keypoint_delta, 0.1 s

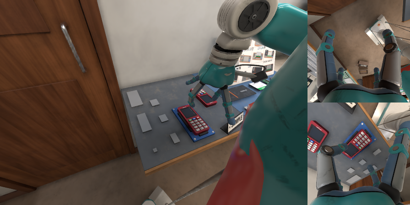R 159 234 259, -1 100 1, -93 -1 -37, 70, tips 0 -42 123, 96 0 109, 0 42 122, -93 0 111. L -407 -36 42, 0 100 0, 71 0 71, 126, tips 0 73 123, 73 0 123, 0 -73 123, -73 0 123. Base. Head -45 43. Camera 1163, 0 68 73, 100 0 0

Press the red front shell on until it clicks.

R501498498498500496505501501t500500500i500500500m500500500r498500498 L500500500 B500500500
